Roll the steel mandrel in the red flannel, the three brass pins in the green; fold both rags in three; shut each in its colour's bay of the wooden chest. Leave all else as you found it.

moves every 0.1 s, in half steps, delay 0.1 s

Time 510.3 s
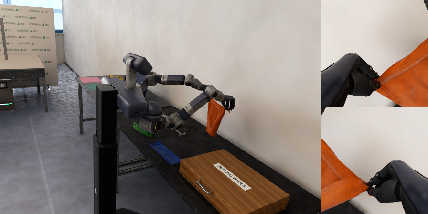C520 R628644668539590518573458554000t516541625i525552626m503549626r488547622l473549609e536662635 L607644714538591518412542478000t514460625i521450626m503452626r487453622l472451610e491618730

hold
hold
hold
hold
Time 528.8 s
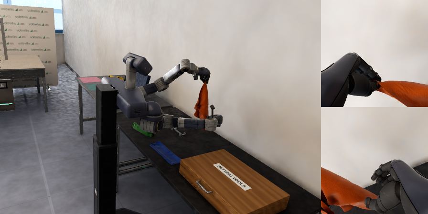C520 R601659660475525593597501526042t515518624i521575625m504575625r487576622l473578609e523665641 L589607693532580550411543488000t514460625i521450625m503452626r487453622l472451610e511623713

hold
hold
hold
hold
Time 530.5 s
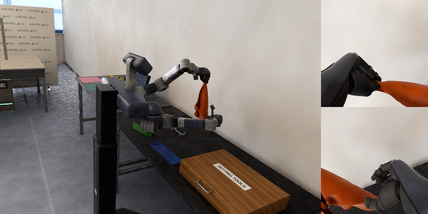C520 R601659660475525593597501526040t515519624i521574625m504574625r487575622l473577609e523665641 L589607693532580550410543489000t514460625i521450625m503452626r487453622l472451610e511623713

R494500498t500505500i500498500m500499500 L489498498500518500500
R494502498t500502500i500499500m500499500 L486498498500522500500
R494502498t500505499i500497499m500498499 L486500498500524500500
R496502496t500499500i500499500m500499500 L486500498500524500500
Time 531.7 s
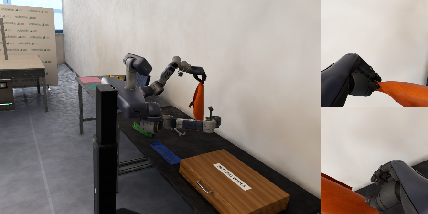C520 R598660659475524594597500526032t515523624i521571625m504570625r487571622l472573609e521666641 L582606691553580528417543535000t513460625i521451625m503452626r487453622l472451610e503635725

R494502495 L487500497499524501500
R494502495 L487498497500524500500
R496502496 L487500497500524500500
R496502496503498500500 L487500497500524500500
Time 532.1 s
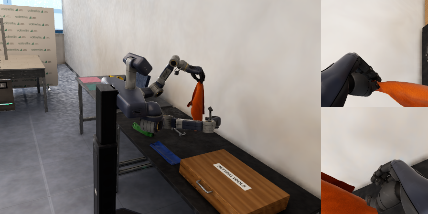C520 R598661658475524594597501526032t515523624i521571625m504570625r487571622l472573609e521667641 L580607690557581517424543550000t513460625i521451625m503451626r487453622l472451610e502639726

R494502495 L487498497500524500500
L487498497500524500500
R496502496 L489498498500522500500
R494502495 L489498498500522500500
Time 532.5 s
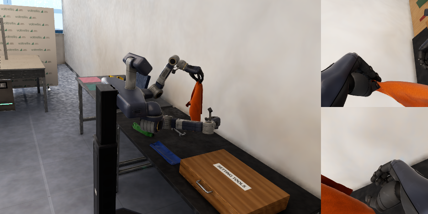C520 R597662658474523594596500526032t515523624i521571625m504570625r487571622l472573609e521667641 L578606690559580507435543562000t513460625i521451625m503451626r487453622l472451610e501642726

R494502495 L487498497500524500500
R496500496 L487500497500524500500
R496500496 L487500497500524500500
R494502495 L487498497500524500500
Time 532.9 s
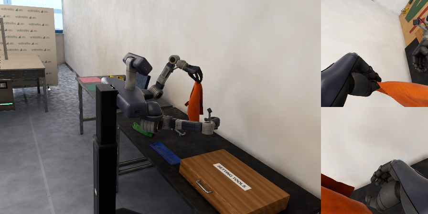C520 R596662657474523594596500526032t515523624i521571625m504570625r487571622l472573609e520667641 L575606689559580496447543573000t513460625i521452625m503451626r487453622l472451610e502644726

R494502495503500500500 L490498496501524501500
R496502496 L490498496499524501500
R496502496 L488498495499524501500
R494502495 L487500497500524500500e500496500
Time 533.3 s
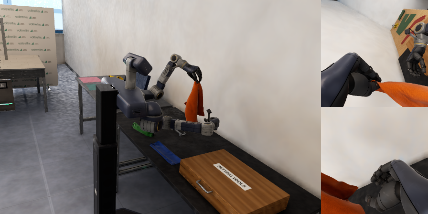C520 R595663657474522594596500526032t515523624i521571625m504570625r487571622l472573609e520668641 L573606689557581486460543581000t513460625i521452625m503451626r487453622l472451610e503643725

L487498497500524500500e501494499
R494500498 L489498498500524500500
R493502496 L490498496500524500500
L490500496501524501500
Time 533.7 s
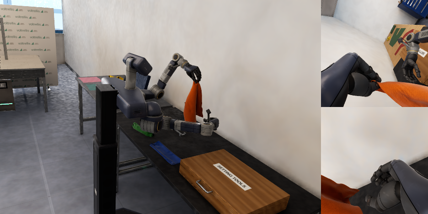C520 R594663656474522594596500526032t515523624i521571625m504570625r487571622l472573609e519669641 L571606688553580474477543587000t513460625i521452625m503451626r487453622l472451610e504642724

R495502493 L488500495501524501500
R495502493501500501500 L488498495500524500500
R494502495 L488498495500522500500
L490498496500522500500
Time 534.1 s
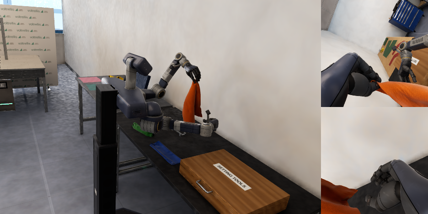C520 R593664655474521594596500526032t515523624i521571625m504570625r487571622l472573609e519669641 L568606687548581465493543590000t512460625i521452625m503451626r487453622l472451610e506639722

R496500496501500499500 L491498495500518500500
L493500496500514500500
R497500497
hold
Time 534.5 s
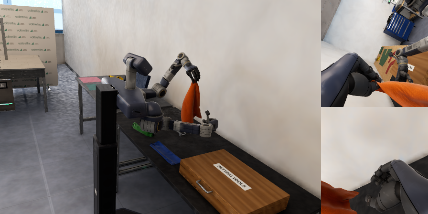C520 R593664655474521594596500526032t515523624i521571625m504570625r487571622l472573609e518669641 L567606687544581460503543590000t512461625i521452625m503451626r487453622l472451610e508637720

hold
hold
hold
hold
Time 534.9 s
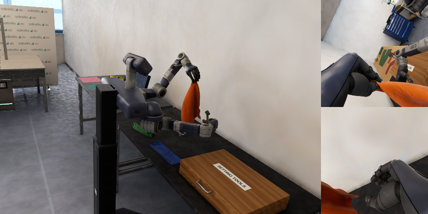C520 R593664655474521594596500526032t515523624i521571625m504570625r487571622l472573609e518669641 L567606687544581460503543590000t512461625i521452625m503451626r487453622l472451610e508637720

hold
hold
hold
hold
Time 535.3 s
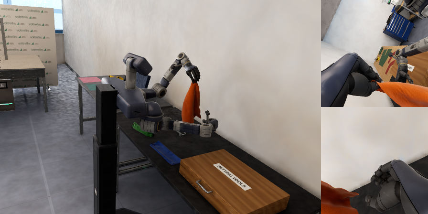C520 R593664655474521594596500526032t515523624i521571625m504570625r487571622l472573609e518669641 L567606687544581460503543590000t512461625i521452625m503451626r487453622l472451610e508637720

hold
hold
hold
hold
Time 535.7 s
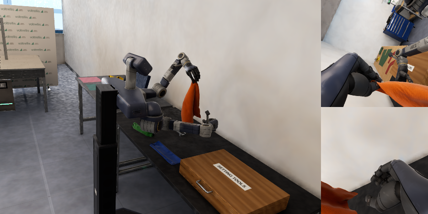C520 R593664655474521594596500526032t515523624i521571625m504570625r487571622l472573609e518669641 L567606687544581460503543590000t512461625i521452625m503451626r487453622l472451610e508637720

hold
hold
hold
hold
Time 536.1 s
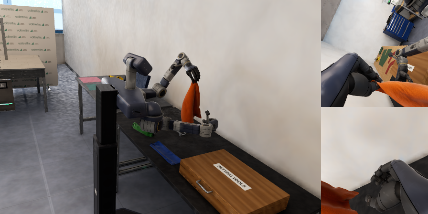C520 R593664655474521594596500526032t515523624i521571625m504570625r487571622l472573609e518669641 L567606687544581460503543590000t512461625i521452625m503451626r487453622l472451610e508637720

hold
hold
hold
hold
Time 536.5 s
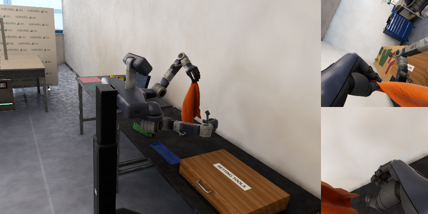C520 R593664655474521594596500526032t515523624i521571625m504570625r487571622l472573609e518669641 L567606687544581460503543590000t512461625i521452625m503451626r487453622l472451610e508637720

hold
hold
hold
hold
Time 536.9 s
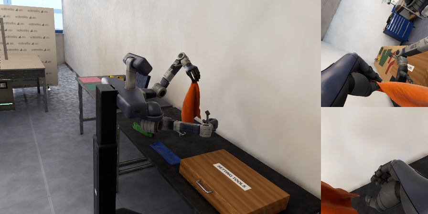C520 R593664655474521594596500526032t515523624i521571625m504570625r487571622l472573609e518669641 L567606687544581460503543590000t512461625i521452625m503451626r487453622l472451610e508637720

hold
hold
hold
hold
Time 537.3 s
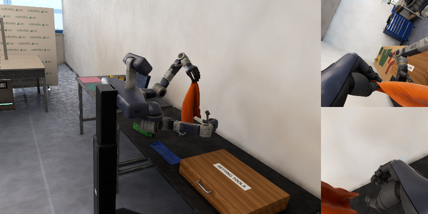C520 R593664655474521594596500526032t515523624i521571625m504570625r487571622l472573609e518669641 L567606687544581460503543590000t512461625i521452625m503451626r487453622l472451610e508637720

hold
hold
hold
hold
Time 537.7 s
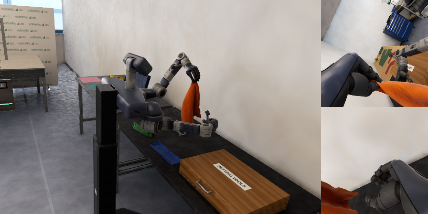C520 R593664655474521594596500526032t515523624i521571625m504570625r487571622l472573609e518669641 L567606687544581460503543590000t512461625i521452625m503451626r487453622l472451610e508637720

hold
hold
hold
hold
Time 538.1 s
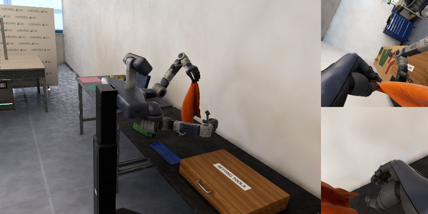C520 R593664655474521594596500526032t515523624i521571625m504570625r487571622l472573609e518669641 L567606687544581460503543590000t512461625i521452625m503451626r487453622l472451610e508637720

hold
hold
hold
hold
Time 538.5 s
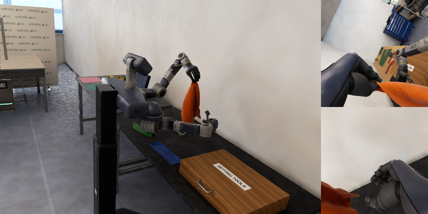C520 R593664655474521594596500526032t515523624i521571625m504570625r487571622l472573609e518669641 L567606687544581460503543590000t512461625i521452625m503451626r487453622l472451610e508637720

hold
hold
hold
R498500506
R494502516501498501500
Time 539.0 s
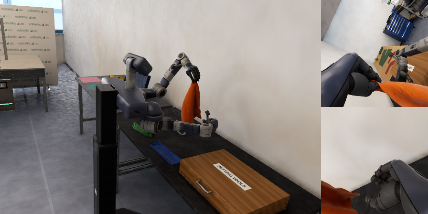C520 R593664656474521594596500526032t515523624i521571625m504570625r487571622l472573609e518669641 L567606687544581460503543590000t512461625i521452625m503451626r487453622l472451610e508637720

R490504529
R489504536503498500500e478494507
R488504538503496500500
R488504538501496501500
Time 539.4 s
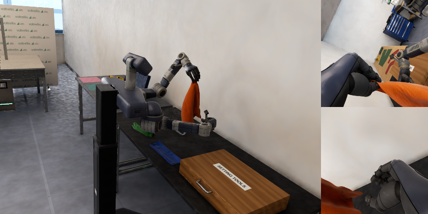C520 R591665664472519594596500529032t515523624i521571625m504570625r487571622l472573609e513669643 L567606687544581460503543590000t512460625i521452625m503451626r487453622l472451610e508637720

R488506538501496501500
R489504536503498500500
R490502529503498500500
R494502519
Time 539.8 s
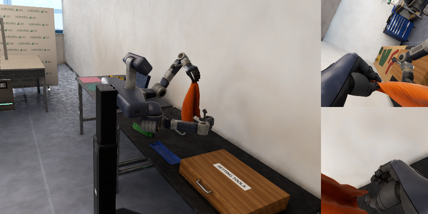C520 R589667672469518594595500531032t515523624i521571625m504570625r487571622l472573609e509669644 L567607687544581460503543590000t512461625i521452625m503451626r487453622l472451610e508637720

R496500507501500501500
R497498500 L498498496
hold
hold
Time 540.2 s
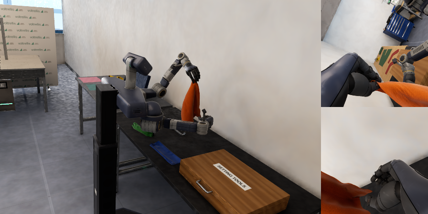C520 R588667673469517594595500531032t515523624i521571625m504570625r487571622l472573609e508669644 L567606687544581460503543590000t512461625i521452625m503451626r487453622l472451610e508637720

hold
hold
hold
hold
